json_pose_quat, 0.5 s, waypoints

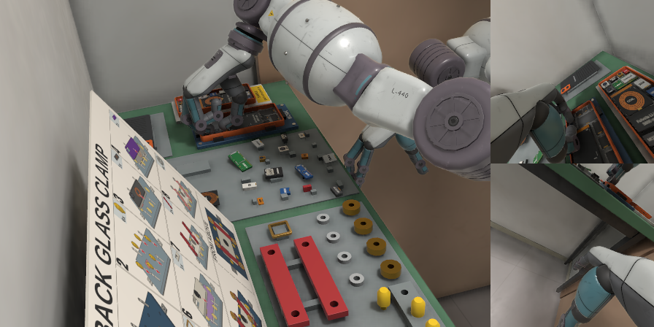R 351 -147 677, -9 -2 -100, 100 3 -9, 119, tips 21 -14 152, 30 130 154, 6 130 154. L 693 -65 866, -2 11 -99, -96 -30 -1, 0, tips 24 -43 134, 27 -71 136, 8 -54 83. Base. Camera 585 902 1407, 6 -84 -54, -99 1 -11
{"right": {"position": [0.351, -0.147, 0.677], "rotation": [0.027, -0.694, -0.718, 0.039], "gripper": 0.119, "thumb": [0.021, -0.014, 0.152], "index": [0.030, 0.130, 0.154], "middle": [0.006, 0.130, 0.154]}, "left": {"position": [0.693, -0.065, 0.866], "rotation": [0.038, -0.804, 0.593, 0.043], "gripper": 0.000, "thumb": [0.024, -0.043, 0.134], "index": [0.027, -0.071, 0.136], "middle": [0.008, -0.054, 0.083]}, "base": [0.000, 0.000, 0.000]}

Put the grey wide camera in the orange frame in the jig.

{"right": {"middle": [0.006, 0.130, 0.155]}, "left": {"position": [0.693, -0.065, 0.867], "rotation": [0.038, -0.803, 0.593, 0.043], "gripper": 0.002, "thumb": [0.024, -0.041, 0.134], "index": [0.027, -0.074, 0.136], "middle": [0.008, -0.054, 0.084]}}
